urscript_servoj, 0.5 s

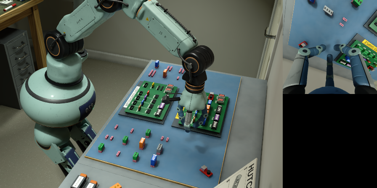R joints 17 35 76 3 62 -109, 548 -171 977, -2 1 -100, -1 100 1, 25, tips 0 -21 147, 18 10 147, -18 10 147. Torso joints 269. Base. Camera 687 -1028 1684, -28 78 -56, 94 35 1
servoj([0.3010, 0.6152, 1.3204, 0.0503, 1.0866, -1.9050])
rq_move(209)
set_thumb([0.000, -0.021, 0.147])
set_index([0.018, 0.010, 0.147])
set_middle([-0.018, 0.010, 0.147])
set_torso([0.269])
set_base([0.000, 0.000, 0.0000])

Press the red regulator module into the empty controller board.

servoj([0.3816, 0.9735, 0.7305, 0.0552, 1.3068, -1.9628])
set_index([0.018, 0.011, 0.147])
set_base([0.000, 0.000, 0.0001])
